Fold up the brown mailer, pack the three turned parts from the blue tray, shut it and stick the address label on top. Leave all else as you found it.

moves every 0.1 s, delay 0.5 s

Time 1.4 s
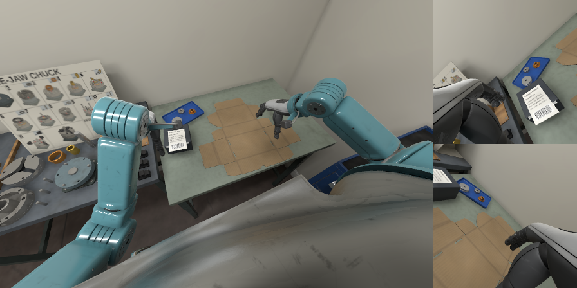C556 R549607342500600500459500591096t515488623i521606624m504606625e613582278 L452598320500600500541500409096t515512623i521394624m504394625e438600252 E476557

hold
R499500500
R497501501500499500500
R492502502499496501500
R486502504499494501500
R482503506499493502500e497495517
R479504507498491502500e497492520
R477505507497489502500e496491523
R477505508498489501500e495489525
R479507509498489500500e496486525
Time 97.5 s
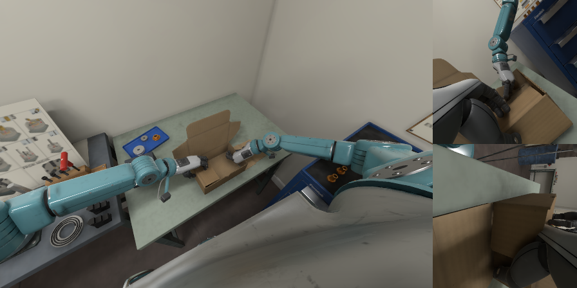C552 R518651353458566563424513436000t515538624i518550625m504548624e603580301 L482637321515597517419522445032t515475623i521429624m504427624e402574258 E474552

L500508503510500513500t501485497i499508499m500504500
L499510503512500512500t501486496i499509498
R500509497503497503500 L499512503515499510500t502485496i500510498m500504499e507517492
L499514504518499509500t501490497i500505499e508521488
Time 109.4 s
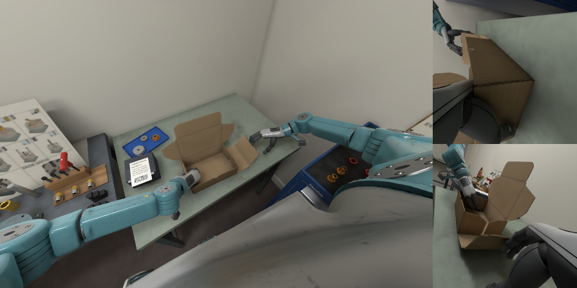C552 R550642355466592479407470519055t515511624i521582625m504582625e604574305 L467651324459572555416494445003t511462623i524445623m505443624e407587252 E474552

R474487493505487504500
R472489489503492502500
R471492488e503498499
R472495488500499501500e503499499
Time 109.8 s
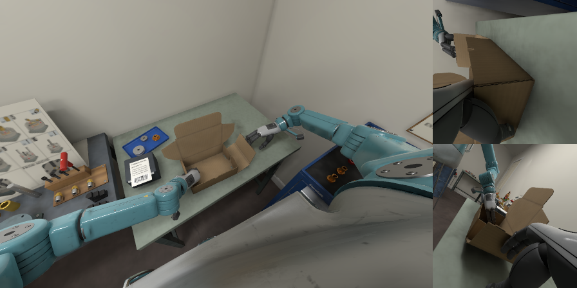C552 R544637355464591482410460481055t515511624i521582625m504581625e596577310 L467651324459572555416494445003t511462623i524445623m505443624e407587252 E474552

R471497489
R470500489499500502500
R470503489499501503500
R472507489498501505500
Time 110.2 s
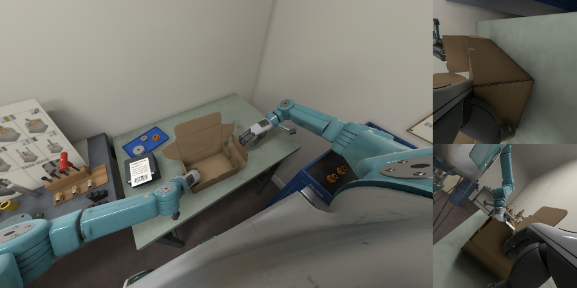C552 R533632352462591483417459463055t515512624i521582625m504581625e595577311 L467651324459572555416494445003t511462623i524445623m505443624e407587252 E474552

R474511489497500506500i499503501
R483510492498500504500
hold
hold
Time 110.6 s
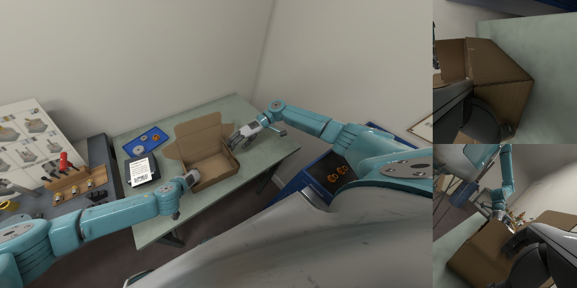C552 R521631346461590482418457463055t515512624i521580625m504582625e594579311 L467651323459572555416494445003t511462623i524445623m505443624e407586252 E474552

Rm500501501
Ri501499500
R499504501501500498500t500501500i501500500
R497511501502500495500t501507500i500497500m500498500
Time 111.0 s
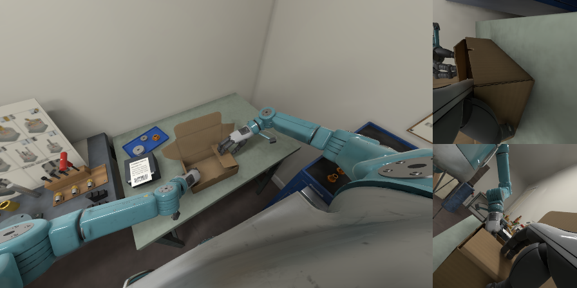C552 R512633342455587480421451464056t515511624i521583626m504581625e591583310 L467651323459573555416494445003t511462623i524445623m505443624e407587252 E474552

R495514500505500491500t501515498i500491499m500495499
R496511500509501486500t502527495i499483497m500490498
R497508499512502484500t501522496i500487498
R496507499514502486500t501517497m500493499e510486503
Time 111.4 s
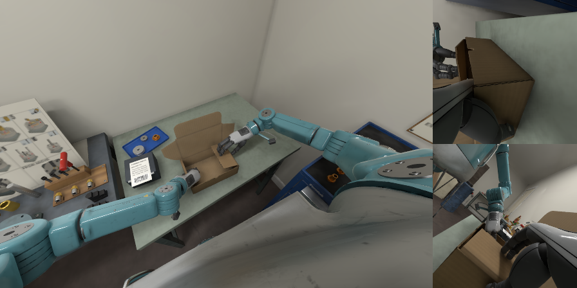C552 R512633342455587480420451464056t515511624i521582626m504581625e591583310 L467651324458572555416494445003t511462623i524445623m505443624e407587252 E474552

R495508499516502490500t500510499i500497500m500498501
R495510500516502494500m500499501
R496511501516502497500t500511498i500498500
R497510502515501499500t500517496i500493499m500494499
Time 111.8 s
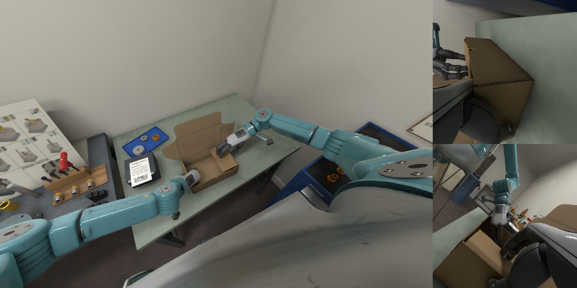C552 R512638343469595489414467461037t516522623i521573624m504575624e592580311 L467651323458572555417493445003t511462623i524445623m505443624e407586252 E474552

R498510502515501500500t500518496i500492499
R498510502516501501500t501518496i500492499m500494499
R498511502516501505500t502518495i499492498m500496499
R497513502517501510500t502518495i499492498m500496499
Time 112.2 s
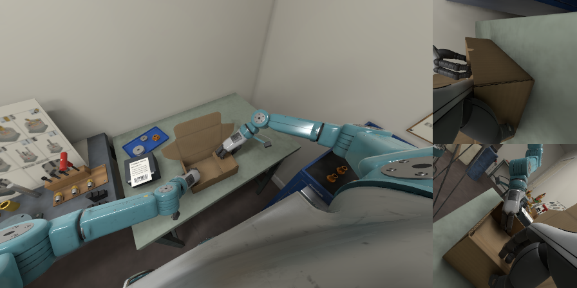C552 R512641344483597514409490460031t516524624i521569624m504571625e596577311 L467651324458572555417493445003t511462623i524445623m505443624e407587252 E474552

R496515501518501512500t501510498i500497500m500499500
R496518500519501510500t500501500i501501501m500502501
R497517501516501507500t501500500i500503501m500504502
R499511501509500503500t502508498i500497499m500501501
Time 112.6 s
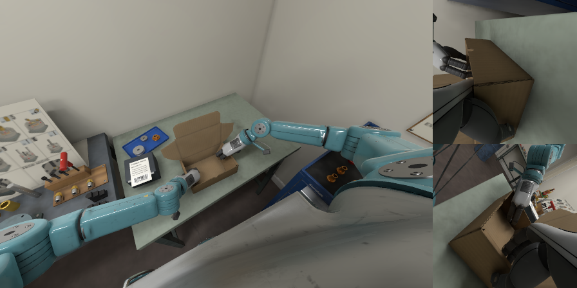C552 R512644346483593534408498460020t515530623i521563624m504565623e600576308 L467651324458572555417493445003t511463623i524445623m505444624e407587253 E474552

R501504502t504520495i499489497m500496499 L500508499498499501500
R502502502t505532489i499481494m500491497
R503502502t506536485i499477491m500489496
R503502502i499476491m500489496
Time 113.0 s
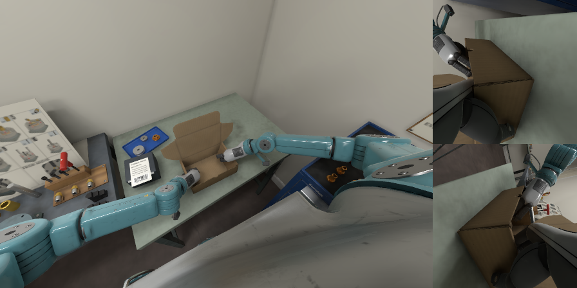C552 R511649347471576558408495460024t514526624i521566625m504565624e603580302 L467651324458572554417493445003t511462623i524445623m505444624e407587253 E474552

R502502501t505534484m501490496
R501501500m501492497
Rt505529486m500494498
hold
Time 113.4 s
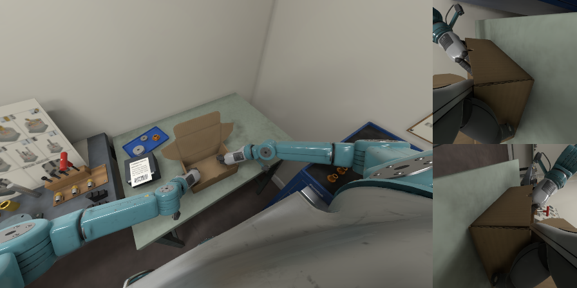C552 R512649347470574560409495460017t514531623i520563624m504563624e603579301 L467651323458572554417493444003t511462623i524445623m505444624e407587252 E474552

Ri502485494
hold
hold
R499501499
